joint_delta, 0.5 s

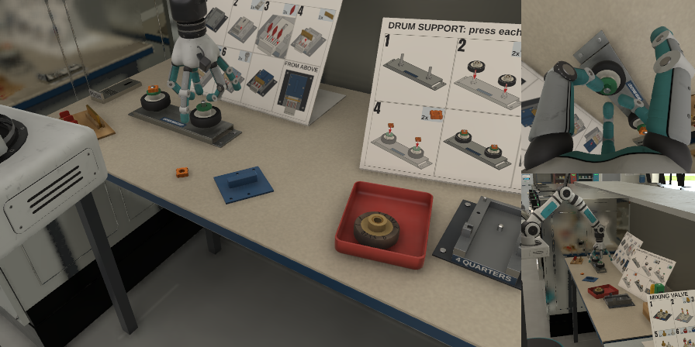R joints -7 41 100 0 39 -76, 606 65 952, 0 0 -100, 13 99 0, 32, tips 0 -24 132, 89 -29 145, 14 19 132, -14 19 133, -91 -29 145. Torso joints 787. Camera -155 -517 1402, 71 41 -58, 47 -88 -6

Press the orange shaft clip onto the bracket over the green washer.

R521330755507320473508t500497500i522493486m503503500r497503500l479492485
